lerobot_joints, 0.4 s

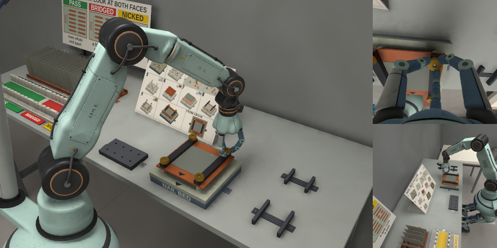R joints 28 20 99 6 52 84, 418 -230 96, 0 0 -100, -43 -90 0, 21, tips 0 -18 145, 17 6 145, -14 13 146. Torso joints 179. Base. Camera -411 -712 853, 65 51 -56, 60 -80 -4
{"j1.pos": 28.4, "j2.pos": 19.8, "j3.pos": 98.9, "j4.pos": 6.4, "j5.pos": 52.1, "j6.pos": 83.8, "grip.pos": 15, "thumb_x.pos": 0.0, "thumb_y.pos": -18.3, "thumb_z.pos": 145.0, "index_x.pos": 16.8, "index_y.pos": 6.3, "index_z.pos": 145.2, "middle_x.pos": -14.5, "middle_y.pos": 12.6, "middle_z.pos": 146.2, "t1.pos": 179.2, "forward.pos": 0.0, "left.pos": 0.0, "turn_left.pos": 0.0}

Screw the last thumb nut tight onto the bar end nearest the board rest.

{"j1.pos": 28.3, "j2.pos": 19.9, "j3.pos": 98.7, "j4.pos": 6.2, "j5.pos": 52.2, "j6.pos": 88.3, "grip.pos": 17, "thumb_x.pos": 2.0, "thumb_y.pos": 7.7, "thumb_z.pos": 129.1, "index_x.pos": -24.7, "index_y.pos": 4.7, "index_z.pos": 117.7, "middle_x.pos": 14.1, "middle_y.pos": -21.9, "middle_z.pos": 114.2, "t1.pos": 179.2, "forward.pos": 0.0, "left.pos": 0.1, "turn_left.pos": 0.0}
